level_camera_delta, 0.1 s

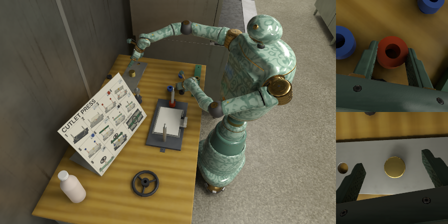R -241 976 1317, -53 85 2, 5 1 100, 86. L 120 1080 1187, -24 70 67, 94 1 33, 41. Base. Camera 2051, 2 76 65, 100 -3 0

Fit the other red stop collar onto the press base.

R500500500 L501473489500499500490 B500500500
